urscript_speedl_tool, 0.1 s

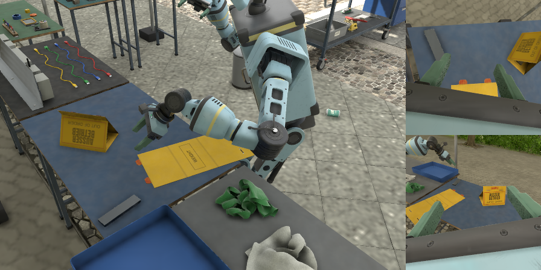R -58 547 1715, -44 15 -89, -87 -34 37, 110. L -223 739 968, -70 72 0, -21 -20 96, 75. Base. Camera 1792, 0 60 80, 100 0 0

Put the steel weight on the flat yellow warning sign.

speedl(in_tool([0.000, 0.000, 0.000, 0.00, 0.00, 0.00]), a=5) # right
rq_move(0) # right
speedl(in_tool([-0.004, -0.098, 0.139, 0.45, -0.19, -0.40]), a=5) # left
rq_move(81) # left
set_base([0.000, 0.000, 0.00])
